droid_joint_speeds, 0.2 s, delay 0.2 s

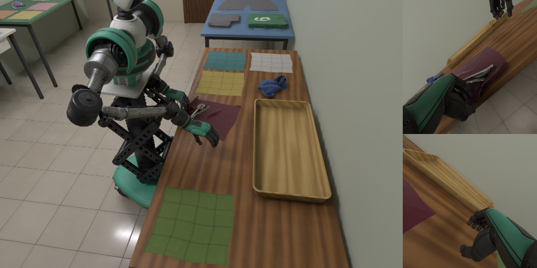R joints 17 85 -48 130 8 -43 81, 423 -292 867, 21 1 -98, 98 1 21, 49, tips 14 15 124, 21 80 125, 4 79 125, -13 80 122, -27 82 109. L joints 10 39 -86 129 -44 -82 83, 236 20 790, 29 -4 -96, -95 13 -29, 14, tips 15 -35 123, 21 -63 125, 4 -64 125, -13 -63 122, -28 -65 109. Torso joints 295. Base. Camera 566 -1150 1680, -14 74 -66, 99 16 -3

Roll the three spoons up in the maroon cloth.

[0.00, 0.00, 0.00, 0.00, 0.00, 0.00, 0.00, 0.48, 0.000, 0.000, 0.000, 0.000, 0.000, 0.000, 0.000, 0.000, 0.000, 0.000, 0.000, 0.000, 0.000, 0.000, 0.000, -0.03, 0.00, -0.06, -0.06, -0.19, 0.00, 0.07, 0.97, -0.001, 0.008, 0.003, 0.000, -0.005, 0.001, 0.000, 0.000, 0.000, 0.000, 0.000, 0.000, 0.000, 0.007, 0.000, 0.000, 0.000, 0.000, 0.00]
